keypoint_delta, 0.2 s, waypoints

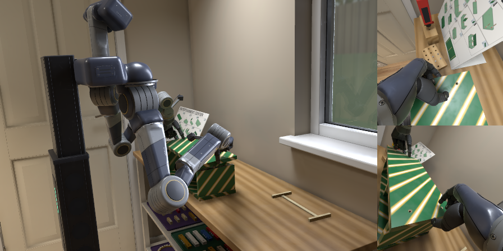R 100 393 1301, 3 89 46, 22 -46 86, 27, tips 15 17 125, 15 74 125, 6 44 74, -10 40 66, -21 39 60. L -68 394 1659, 51 86 -3, 51 -34 -79, 25, tips 15 -19 124, 14 -75 125, 6 -43 74, -10 -40 66, -21 -39 60. Base. Camera 1330, -1 20 98, 100 6 0

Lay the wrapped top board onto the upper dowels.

R493503506503493515497506488t515526494i500500500m500500500r500500501l500500499 L506510496491504505508495482t500500500i504530491m500500500r500500500l499500499 B500500500
